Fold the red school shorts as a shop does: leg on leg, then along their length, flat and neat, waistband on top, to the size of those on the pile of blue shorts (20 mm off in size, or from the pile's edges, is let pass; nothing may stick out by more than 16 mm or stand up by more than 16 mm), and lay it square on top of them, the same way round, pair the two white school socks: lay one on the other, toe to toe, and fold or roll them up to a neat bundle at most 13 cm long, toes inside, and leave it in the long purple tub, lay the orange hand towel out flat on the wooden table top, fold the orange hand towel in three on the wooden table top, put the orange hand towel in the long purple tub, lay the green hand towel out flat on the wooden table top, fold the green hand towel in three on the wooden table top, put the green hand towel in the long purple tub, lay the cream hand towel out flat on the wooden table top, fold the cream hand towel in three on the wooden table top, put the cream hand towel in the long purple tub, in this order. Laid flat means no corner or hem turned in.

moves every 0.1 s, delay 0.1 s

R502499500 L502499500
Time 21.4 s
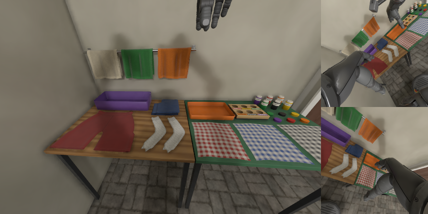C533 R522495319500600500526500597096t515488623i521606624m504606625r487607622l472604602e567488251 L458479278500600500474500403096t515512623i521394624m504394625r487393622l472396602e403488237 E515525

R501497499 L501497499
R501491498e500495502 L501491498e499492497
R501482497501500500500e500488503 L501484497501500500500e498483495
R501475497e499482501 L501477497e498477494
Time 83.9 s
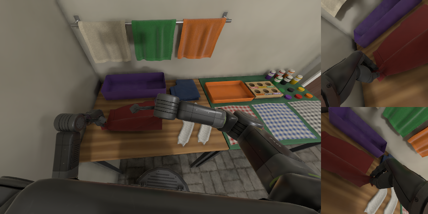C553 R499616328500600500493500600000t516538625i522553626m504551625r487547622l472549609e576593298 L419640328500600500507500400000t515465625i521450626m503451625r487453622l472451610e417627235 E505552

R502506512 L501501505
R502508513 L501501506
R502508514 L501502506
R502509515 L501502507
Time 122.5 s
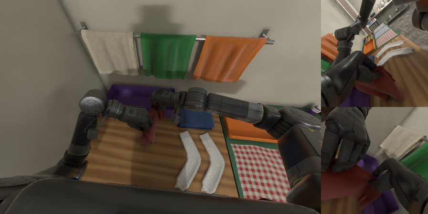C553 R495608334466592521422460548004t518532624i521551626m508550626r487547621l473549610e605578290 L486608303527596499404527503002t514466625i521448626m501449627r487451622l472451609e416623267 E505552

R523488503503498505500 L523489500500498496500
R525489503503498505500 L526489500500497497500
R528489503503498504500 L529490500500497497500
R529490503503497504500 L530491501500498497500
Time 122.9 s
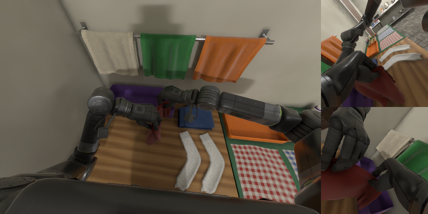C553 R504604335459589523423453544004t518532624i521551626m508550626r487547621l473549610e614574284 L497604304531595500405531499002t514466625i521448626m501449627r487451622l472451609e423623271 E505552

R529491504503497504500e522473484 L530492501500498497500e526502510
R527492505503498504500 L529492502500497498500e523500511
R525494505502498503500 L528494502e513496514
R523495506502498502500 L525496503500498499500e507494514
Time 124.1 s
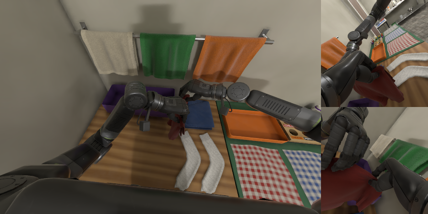C553 R527601342450583524425445537003t518532624i521551626m508550626r487547621l473549610e625569270 L523601310534594502406534493002t514466625i521448626m501449627r487451622l472451609e433618286 E505552

R507497506501499500500 L508499503
hold
hold
hold
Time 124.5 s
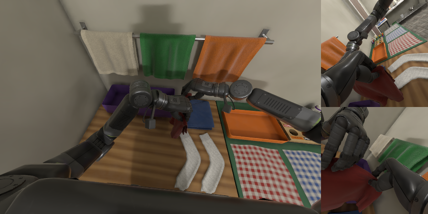C553 R529601343450583523425444536003t518532624i521551626m508550626r487547621l473549610e625571269 L525601311533594502406533492002t514466625i521448626m501449627r487451622l472451609e435617288 E505552

hold
hold
hold
hold
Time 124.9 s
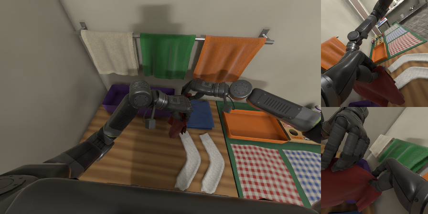C553 R529601343450583523425444536003t518532624i521551626m508550626r487547621l473549610e625571269 L525601311533594503406534492002t514466625i521448626m501449627r487451622l472451609e435617288 E505552

hold
hold
hold
hold
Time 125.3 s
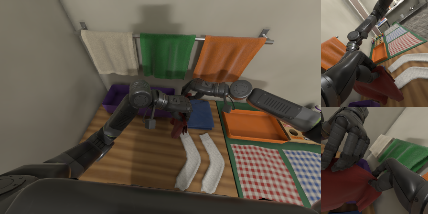C553 R529601343450583523425444536003t518532624i521551626m508550626r487547621l473549610e625571269 L525601311533594503406534492002t514466625i521448626m501449627r487451622l472451609e435617288 E505552

hold
hold
R497495502 L496496499
R494492503 L493492500
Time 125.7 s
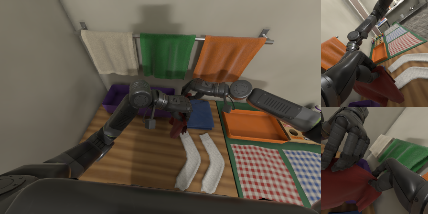C553 R529601343450583523425445536003t518532624i521551626m508550626r487547621l473549610e625571269 L525601311533594503406534492002t514466625i521448626m501449627r487451622l472451609e435617288 E505552

R492489503 L492490501
R491488503 L491490502
R490488504 L491489502
R490487505 L490488502
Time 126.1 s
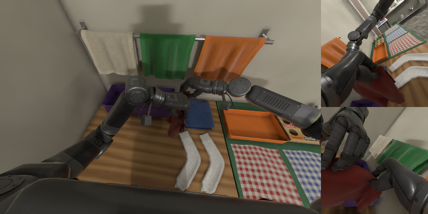C553 R526597345450583523425445536003t518532624i521551626m508550626r487547621l473549610e624569272 L522597313533594502406534492002t514466625i521448626m501449627r487451622l472451609e434615291 E505552

R490487505 L490488503
R490487505 L490488503
R490487506 L490489504500500501500
R490487507e495491510 L490488505
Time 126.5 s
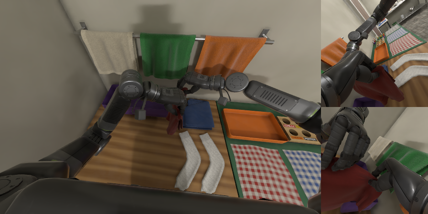C553 R523593346450583523425445536003t518532624i521551626m508550626r487547621l473549610e622567275 L519593314533594502406534492002t514466625i521448626m501449627r487451622l472451609e432613293 E505552

R490488507 L490489506
R490488508 L490489506500500501500
R491490508 L491491506
R492491508 L492493507500500501500
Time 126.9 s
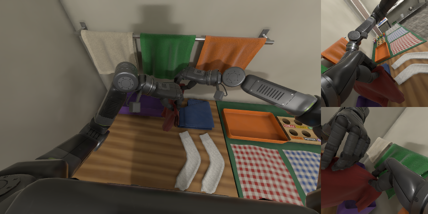C553 R519589350450583523425445536003t518532624i521551626m508550626r487547621l473549610e619564280 L515589318532595503405532493002t514466625i521448626m501449627r487451622l472451609e431609296 E505552

R493494509 L493495508500500501500
R494496510 L493496508500500501500
R494497511 L494498510500500501500
R495498513 L495499512500500502500
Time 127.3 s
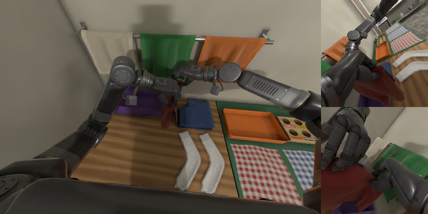C553 R516588354450583523425445536003t518532624i521551626m508550626r487547621l473549610e617564284 L512588322530595502405530493002t514466625i521448626m501449627r487451622l472451609e429607298 E505552

R495498515 L496499514500500502500
R496499516 L496499514500500502500
R497499516 L497498515500500503500
R498499515 L498498514500500503500
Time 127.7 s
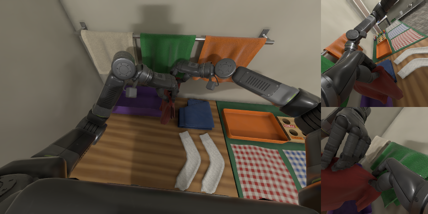C553 R515588360450583523425444536003t518532624i521551626m508550626r487547621l473549610e612566287 L511588328527596502404527493002t514466625i521448626m501449627r487451622l472451609e429604301 E505552

R499499512 L499499511499500503500
R500500509 L501500508500500503500
R503503507e497503502 L503503505500499503500
R505508506e498505500 L506506504500499503500
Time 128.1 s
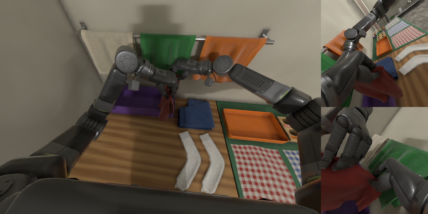C553 R515589365450583523425444536003t518532624i521551626m508550626r487547621l473549610e610567289 L511589333523597502403523492002t514466625i521448626m501449627r487451622l472451609e431601303 E505552

R507512505e499509498 L508511503500499504500
R509515504e500512496 L510514502500500504500
R511517503e501513495 L511517501499500504500
R512518503 L512518501499499504500
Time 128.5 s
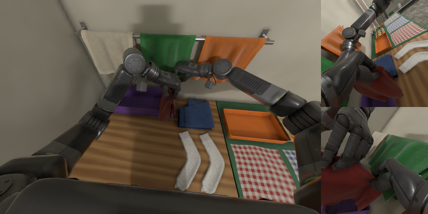C553 R519595366450583523425444536003t519532624i521551626m508550626r487547621l473549610e610571288 L515594334517599501402517492002t514466625i521448626m501449627r487451622l472451609e433601304 E505552

R512519502 L513518501500499504500
R512518502 L513518500500499504500e506500501
R511516502 L512516500500500504500e501496503
R510514503 L510514501500500503500e501496503
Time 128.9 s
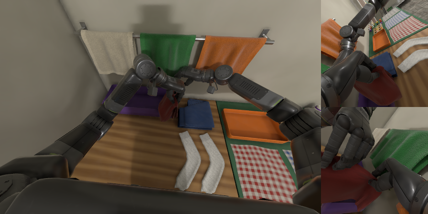C553 R523603367450583523425444536003t519532624i521551626m508550626r487547621l473549610e610576286 L520602335511599501401511491002t514466625i521448626m501449627r487451622l472451609e435601304 E505552

R509513503 L509513501500499503500e504498502
R508512503 L509512501500499503500e503497503
R508511502 L509511500e501494505
R508509502 L509511500500499502500e501494505
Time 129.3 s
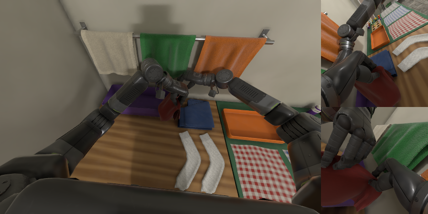C553 R527608368450583523425444536003t519532624i521551626m508550626r487547621l473549610e610579285 L523607336507600501401507490002t514466625i521448626m501449627r487451622l472451609e436600305 E505552

R507510502500501499500 L508511500499499502500
R507509502 L508509500500500502500
R506508502500500499500 L507509500500500502500
R506508502 L507509500500500502500
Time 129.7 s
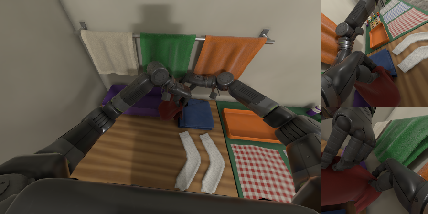C553 R530613369450584523425445536003t518532624i521551626m508550626r487547621l473549610e609581284 L526611337505600501401505490002t514466625i521448626m501449627r487451622l472451609e438598306 E505552

R506507502500500499500 L507508500500499502500
R506506502 L506507499500499502500
R505505501 L505506499
R504505501500500499500 L505507499499500501500
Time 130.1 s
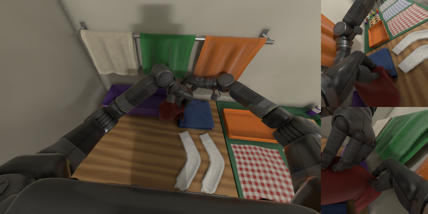C553 R533617370451584523424446536003t518532624i521551626m508550626r487547621l473549610e609583283 L529615338501600501401501489002t514466625i521448626m501449627r487451622l472451609e441598307 E505552

R504504501 L505506499500500501500
R503503501 L504505499500500501500
R502502501 L502502499
hold
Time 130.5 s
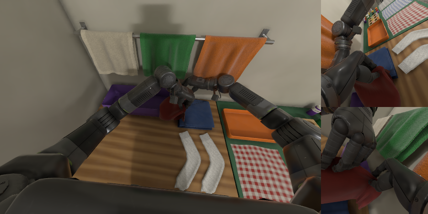C553 R534618370452585522424447537003t518532624i521551626m508550626r487547621l473549610e608584283 L531617338500600500401500489002t514466625i521448626m501449627r487451622l472451609e442599307 E505552

hold
hold
hold
hold
